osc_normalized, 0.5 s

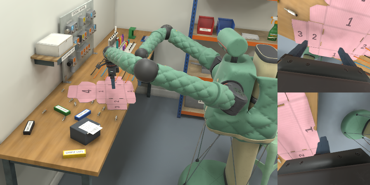R 624 -113 77, 0 0 -100, -97 -26 0, 0. L 783 -4 112, -12 -2 -99, 21 -98 -1, 103. Base. Camera 459 1754 990, 8 -88 -46, -99 -12 6

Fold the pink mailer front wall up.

[0.001, 0.003, -0.006, 0.001, 0.001, -0.018, 1.00, 0.055, -0.333, -0.249, -0.001, 0.024, 0.034, -0.82, 0.000, 0.000, 0.000]
